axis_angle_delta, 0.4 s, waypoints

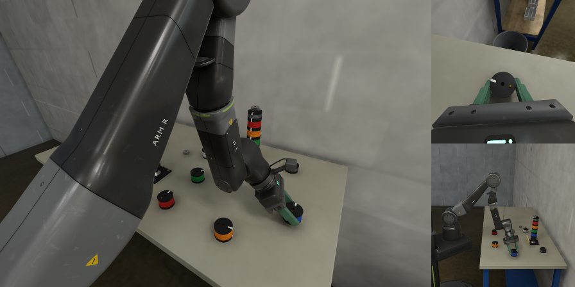R 328 -432 33, -22 -60 -77, -94 34 0, 49. Camera -37 -194 481, 87 -8 -49, -11 -99 -4

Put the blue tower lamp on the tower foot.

position: 4.8 6.1 14.1; rotation: -0.01 0.01 1.00 26.4; gripper: 3.9
